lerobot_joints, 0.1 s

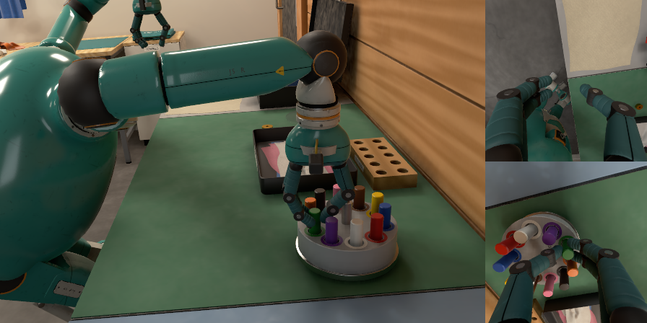R joints 114 141 -88 86 107 -94 -166, 243 -691 82, -1 1 -100, -73 68 2, 7, tips 0 -13 144, 12 9 146, -12 13 146. L joints 145 85 -70 108 -58 113 17, 426 244 232, 1 0 -100, 71 -71 0, 42, tips 0 30 146, 12 -29 147, -12 -29 146. Torso joints 295. Base. Camera -164 -1115 433, 51 76 -40, 81 -58 -7
{"right_j1.pos": 114.0, "right_j2.pos": 140.8, "right_j3.pos": -88.0, "right_j4.pos": 85.7, "right_j5.pos": 107.5, "right_j6.pos": -93.7, "right_j7.pos": -166.1, "right_grip.pos": 5, "right_thumb_x.pos": 0.0, "right_thumb_y.pos": -12.7, "right_thumb_z.pos": 144.4, "right_index_x.pos": 11.5, "right_index_y.pos": 9.4, "right_index_z.pos": 145.8, "right_middle_x.pos": -11.5, "right_middle_y.pos": 12.9, "right_middle_z.pos": 145.6, "left_j1.pos": 145.1, "left_j2.pos": 85.1, "left_j3.pos": -70.2, "left_j4.pos": 107.6, "left_j5.pos": -57.8, "left_j6.pos": 112.8, "left_j7.pos": 17.4, "left_grip.pos": 33, "left_thumb_x.pos": 0.0, "left_thumb_y.pos": 30.0, "left_thumb_z.pos": 145.5, "left_index_x.pos": 11.5, "left_index_y.pos": -29.0, "left_index_z.pos": 146.7, "left_middle_x.pos": -11.5, "left_middle_y.pos": -29.0, "left_middle_z.pos": 146.5, "t1.pos": 295.4, "forward.pos": 0.0, "left.pos": 0.0, "turn_left.pos": 0.0}

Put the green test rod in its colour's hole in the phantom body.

{"right_j1.pos": 114.0, "right_j2.pos": 140.7, "right_j3.pos": -88.1, "right_j4.pos": 85.7, "right_j5.pos": 107.5, "right_j6.pos": -93.7, "right_j7.pos": -166.1, "right_grip.pos": 1, "right_thumb_x.pos": 0.0, "right_thumb_y.pos": -11.7, "right_thumb_z.pos": 143.9, "right_index_x.pos": 11.5, "right_index_y.pos": 8.9, "right_index_z.pos": 145.3, "right_middle_x.pos": -11.5, "right_middle_y.pos": 12.0, "right_middle_z.pos": 145.2, "left_j1.pos": 145.1, "left_j2.pos": 85.1, "left_j3.pos": -70.2, "left_j4.pos": 107.6, "left_j5.pos": -57.8, "left_j6.pos": 112.8, "left_j7.pos": 17.4, "left_grip.pos": 33, "left_thumb_x.pos": 0.0, "left_thumb_y.pos": 30.2, "left_thumb_z.pos": 145.5, "left_index_x.pos": 11.5, "left_index_y.pos": -29.3, "left_index_z.pos": 146.7, "left_middle_x.pos": -11.5, "left_middle_y.pos": -29.0, "left_middle_z.pos": 146.4, "t1.pos": 295.4, "forward.pos": 0.0, "left.pos": 0.1, "turn_left.pos": 0.0}
